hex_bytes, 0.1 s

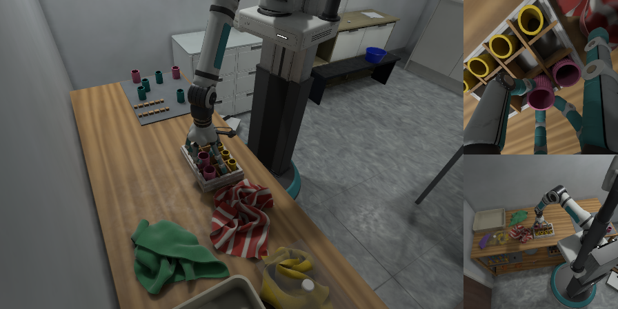R -69 675 712, 0 100 0, -88 0 -47, 37, tips 0 -26 146, 100 -33 140, 16 22 146, -16 22 146, -89 -29 145. Base. Camera 769, 3 68 73, 100 -5 0

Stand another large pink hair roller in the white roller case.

7FE7FE84E800800800DB88008008008008008008008008007FF80A80C800800800800800800
